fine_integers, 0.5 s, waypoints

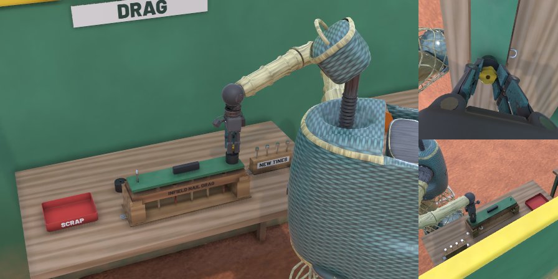R 488 -378 984, 0 0 -100, 45 -89 0, 31. Camera 27 1431 2116, 25 -82 -51, -96 -29 0
48784,-37787,98394,-30515,-7324,62,3131

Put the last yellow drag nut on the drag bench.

48897,-37938,100612,-30533,-7317,58,36
